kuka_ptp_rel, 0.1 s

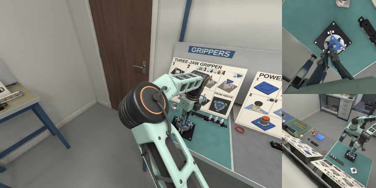R joints -72 54 -81 99 -125 -76 -80, 492 176 97, 1 -1 -100, 86 -50 1, 8. Torso joints 334. Base. Camera -5 180 606, 70 41 -59, 51 -86 0

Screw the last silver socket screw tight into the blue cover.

PTP_REL {A1 0.07, A2 0.06, A3 0.12, A4 0.04, A5 0.08, A6 0.12, A7 -0.05}
GRIP(0.0)
